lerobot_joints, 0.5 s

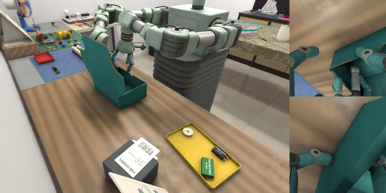R joints 98 25 -106 86 -110 93 118, 552 -128 14, 0 0 -100, -5 100 0, 8, tips 0 -19 131, 7 5 130, -7 5 131. L joints 95 3 -85 97 -122 103 154, 438 -113 92, 8 -17 -98, -3 98 -17, 74, tips 0 45 147, 39 -23 147, -39 -22 147. Torso joints 243. Base. Camera 874 622 512, -50 -63 -60, -79 62 1
{"right_j1.pos": 98.1, "right_j2.pos": 25.1, "right_j3.pos": -106.4, "right_j4.pos": 86.1, "right_j5.pos": -109.6, "right_j6.pos": 92.6, "right_j7.pos": 118.4, "right_grip.pos": 5, "right_thumb_x.pos": 0.0, "right_thumb_y.pos": -18.8, "right_thumb_z.pos": 131.5, "right_index_x.pos": 6.5, "right_index_y.pos": 4.5, "right_index_z.pos": 130.2, "right_middle_x.pos": -7.3, "right_middle_y.pos": 4.7, "right_middle_z.pos": 130.7, "left_j1.pos": 94.8, "left_j2.pos": 2.9, "left_j3.pos": -85.0, "left_j4.pos": 96.7, "left_j5.pos": -122.1, "left_j6.pos": 103.0, "left_j7.pos": 154.4, "left_grip.pos": 52, "left_thumb_x.pos": 0.0, "left_thumb_y.pos": 44.7, "left_thumb_z.pos": 146.5, "left_index_x.pos": 39.2, "left_index_y.pos": -22.9, "left_index_z.pos": 146.7, "left_middle_x.pos": -39.0, "left_middle_y.pos": -22.1, "left_middle_z.pos": 146.8, "t1.pos": 242.6, "forward.pos": 0.0, "left.pos": 0.0, "turn_left.pos": 0.0}

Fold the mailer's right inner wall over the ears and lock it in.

{"right_j1.pos": 97.8, "right_j2.pos": 25.2, "right_j3.pos": -106.4, "right_j4.pos": 85.9, "right_j5.pos": -109.5, "right_j6.pos": 92.4, "right_j7.pos": 118.2, "right_grip.pos": 6, "right_thumb_x.pos": 0.0, "right_thumb_y.pos": -18.2, "right_thumb_z.pos": 132.0, "right_index_x.pos": 7.3, "right_index_y.pos": 4.4, "right_index_z.pos": 132.2, "right_middle_x.pos": -7.7, "right_middle_y.pos": 4.4, "right_middle_z.pos": 131.5, "left_j1.pos": 93.0, "left_j2.pos": 2.8, "left_j3.pos": -86.0, "left_j4.pos": 97.1, "left_j5.pos": -123.5, "left_j6.pos": 101.8, "left_j7.pos": 155.3, "left_grip.pos": 52, "left_thumb_x.pos": 0.0, "left_thumb_y.pos": 44.1, "left_thumb_z.pos": 146.4, "left_index_x.pos": 39.5, "left_index_y.pos": -23.0, "left_index_z.pos": 147.0, "left_middle_x.pos": -39.1, "left_middle_y.pos": -22.0, "left_middle_z.pos": 147.2, "t1.pos": 242.5, "forward.pos": 0.0, "left.pos": 0.0, "turn_left.pos": 0.0}
